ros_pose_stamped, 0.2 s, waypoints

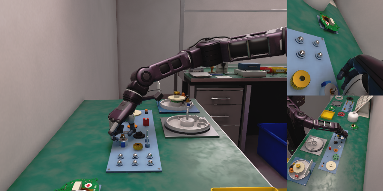R 619 -59 27, 0 0 -100, 57 82 1, 24, tips 13 14 91, 13 65 92, 5 37 62, -8 34 56, -18 33 50. Base. Camera 445 591 332, 16 -96 -24, -99 -16 -1
pose: {position: {x: 0.6192, y: -0.0592, z: 0.0268}, orientation: {x: 0.300, y: 0.954, z: 0.002, w: 0.001}}
gripper: {position: 0.0244}
thumb: {thumb_x: 0.0133, thumb_y: 0.0137, thumb_z: 0.0907}
index: {index_x: 0.0132, index_y: 0.0648, index_z: 0.0916}
middle: {middle_x: 0.0050, middle_y: 0.0366, middle_z: 0.0623}
ring: {ring_x: -0.0082, ring_y: 0.0340, ring_z: 0.0557}
little: {little_x: -0.0182, little_y: 0.0327, little_z: 0.0502}
base: {forward: 0.0000, left: 0.0000, turn_left: 0.000}

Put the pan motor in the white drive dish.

pose: {position: {x: 0.6204, y: -0.0597, z: 0.0145}, orientation: {x: 0.299, y: 0.954, z: -0.001, w: 0.002}}
thumb: {thumb_x: 0.0133, thumb_y: 0.0136, thumb_z: 0.0906}
index: {index_x: 0.0133, index_y: 0.0652, index_z: 0.0915}
middle: {middle_x: 0.0050, middle_y: 0.0369, middle_z: 0.0627}
ring: {ring_x: -0.0090, ring_y: 0.0340, ring_z: 0.0558}
little: {little_x: -0.0172, little_y: 0.0328, little_z: 0.0502}
